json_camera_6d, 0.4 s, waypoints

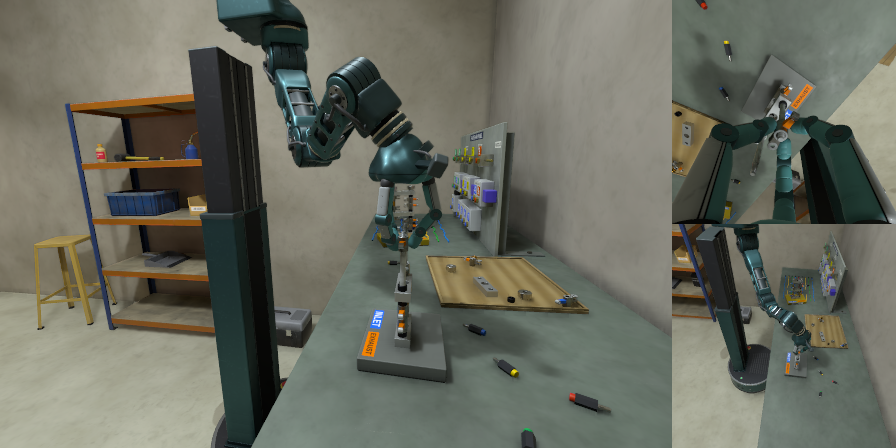R 103 24 510, 3 97 24, -98 -2 20, 19, tips 0 -19 153, 15 9 152, -15 8 152. Base. Camera 342, -3 -98 -20
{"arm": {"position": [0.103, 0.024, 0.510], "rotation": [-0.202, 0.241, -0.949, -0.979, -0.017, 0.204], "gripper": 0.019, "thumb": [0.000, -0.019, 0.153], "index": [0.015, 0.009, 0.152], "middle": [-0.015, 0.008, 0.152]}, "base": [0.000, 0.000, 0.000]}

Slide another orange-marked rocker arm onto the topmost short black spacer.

{"arm": {"position": [0.106, 0.065, 0.518], "rotation": [-0.202, 0.241, -0.949, -0.979, -0.017, 0.204], "gripper": 0.004, "thumb": [0.000, -0.016, 0.152], "index": [0.013, 0.007, 0.152], "middle": [-0.013, 0.007, 0.152]}, "base": [0.000, 0.000, 0.000]}
